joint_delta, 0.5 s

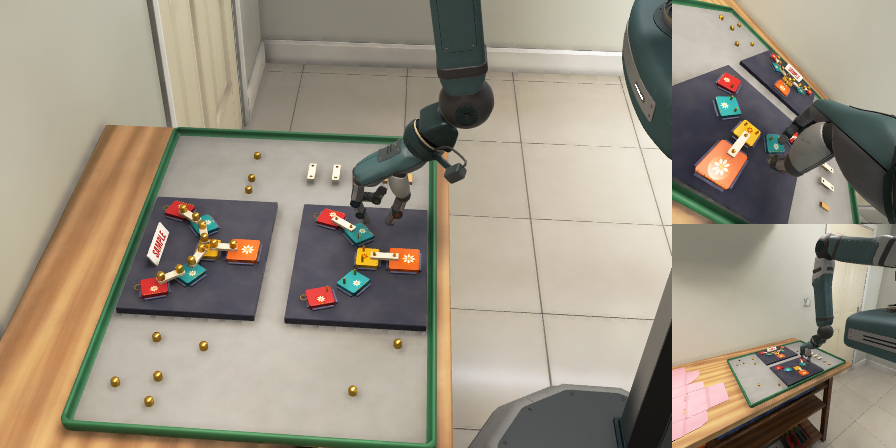R joints -1 63 127 -48 1, 471 20 67, 1 1 -100, 100 -1 1, 10, tips 16 28 124, 16 64 125, 7 43 74. Torso joints 875. Base. Camera 429 1045 945, 8 -75 -66, -100 -10 -1

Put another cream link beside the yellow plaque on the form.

R635502400588341490t500510498i501490498m499500499 B500500500
